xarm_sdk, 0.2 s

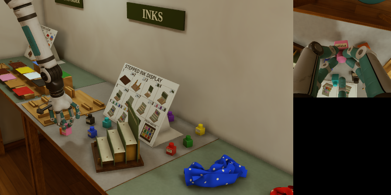R 397 -214 952, 17 4 -99, 63 76 14, 54, tips 0 -25 147, 15 -6 146, 10 12 148, -38 53 146, -16 -5 148. Base. Camera -53 -1477 1617, 53 75 -38, 82 -57 0
arm.set_servo_cartesian([396.8, -214.0, 952.1, 172.2, 5.9, 139.7])
arm.set_gripper_position(291)
arm.move_thumb(0.0, -24.8, 146.6)
arm.move_index(15.4, -5.6, 146.2)
arm.move_middle(9.5, 11.6, 147.6)
arm.move_ring(-38.4, 52.9, 146.4)
arm.move_little(-15.7, -4.6, 147.7)
base.move(0.0, 0.0, 0.0)

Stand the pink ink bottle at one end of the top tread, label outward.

arm.set_servo_cartesian([397.4, -214.6, 952.9, 172.2, 5.9, 139.7])
arm.set_gripper_position(210)
arm.move_thumb(0.0, -24.9, 146.3)
arm.move_index(10.1, -2.6, 143.6)
arm.move_middle(3.0, 2.8, 142.2)
arm.move_ring(-38.5, 52.9, 146.3)
arm.move_little(-4.0, 0.0, 141.3)
base.move(0.2, -0.2, 0.0)
